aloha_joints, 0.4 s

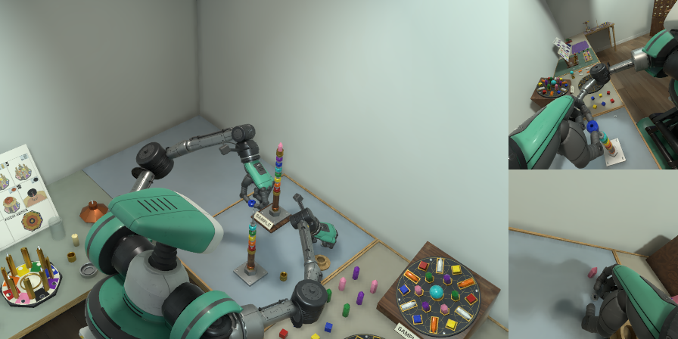R joints 99 20 -83 71 45 -76 89, 727 -67 771, 9 17 -98, 87 -50 -1, 16, tips 17 25 106, 17 68 108, 6 43 74, -9 40 66, -22 39 60. L joints 123 33 -70 88 131 -88 -11, 452 12 1064, -31 -3 -95, -11 99 0, 8, tips 18 -30 106, 18 -62 108, 6 -44 67, -10 -41 60, -21 -41 54. Torso joints 110. Base. Camera -437 -871 2257, 55 54 -64, 72 -69 4
[2.149, 0.575, -1.215, 1.531, 2.281, -1.537, -0.187, 0.08, 0.018, -0.030, 0.106, 0.018, -0.062, 0.108, 0.006, -0.044, 0.067, -0.010, -0.041, 0.060, -0.021, -0.041, 0.054, 1.726, 0.355, -1.457, 1.246, 0.786, -1.321, 1.550, 0.16, 0.017, 0.025, 0.106, 0.017, 0.068, 0.108, 0.006, 0.043, 0.074, -0.009, 0.040, 0.066, -0.022, 0.039, 0.060, 0.110, 0.000, 0.000, 0.000]

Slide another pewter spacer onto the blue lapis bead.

[2.146, 0.561, -1.228, 1.538, 2.285, -1.517, -0.185, 0.05, 0.017, -0.031, 0.105, 0.019, -0.058, 0.105, 0.006, -0.044, 0.067, -0.010, -0.042, 0.059, -0.021, -0.041, 0.053, 1.726, 0.356, -1.457, 1.247, 0.786, -1.322, 1.550, 0.16, 0.017, 0.025, 0.106, 0.017, 0.068, 0.108, 0.006, 0.044, 0.074, -0.009, 0.040, 0.066, -0.021, 0.039, 0.059, 0.110, 0.000, 0.000, 0.000]
